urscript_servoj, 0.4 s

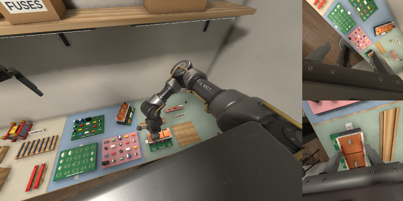R joints 78 11 -125 116 -61 -26 -73, 338 -120 101, 0 0 -100, 100 -9 0, 64. L joints 152 36 -129 120 -69 42 -166, 421 290 558, 0 0 -100, 50 -87 0, 110. Torso joints 927. Base. Head -20 52. Camera 121 -26 795, 58 -21 -79, -34 -94 0
servoj([1.3580, 0.1905, -2.1755, 2.0187, -1.0577, -0.4557, -1.2783]) # right
rq_move(106) # right
servoj([2.6509, 0.6348, -2.2502, 2.0961, -1.2123, 0.7355, -2.8906]) # left
rq_move(0) # left
set_torso([0.927])
set_base([0.000, 0.000, 0.0000])
set_head([-0.3503, 0.9077])

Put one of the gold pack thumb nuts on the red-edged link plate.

servoj([1.4226, 0.2587, -2.1354, 1.8509, -1.0220, -0.2955, -1.5001]) # right
rq_move(170) # right
servoj([2.6498, 0.6334, -2.2505, 2.0939, -1.2123, 0.7357, -2.8916]) # left
set_base([0.000, 0.000, 0.0002])
